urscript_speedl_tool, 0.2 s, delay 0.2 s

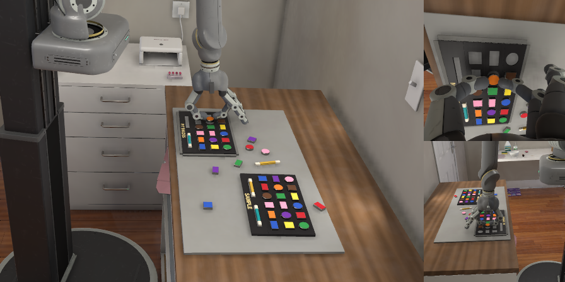R 65 867 1585, 9 100 0, 99 -9 10, 17, tips 0 -23 158, 30 108 169, 0 18 160, -30 109 169. Base. Camera 899, 4 52 86, 100 -8 0

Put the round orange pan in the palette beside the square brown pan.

speedl(in_tool([0.000, 0.000, 0.000, 0.00, 0.00, 0.00]), a=5)
rq_move(252)
set_thumb([0.000, 0.000, 0.000])
set_index([0.000, 0.000, 0.000])
set_middle([0.000, 0.000, 0.000])
set_ring([0.000, 0.000, 0.000])
set_base([0.000, 0.000, 0.00])
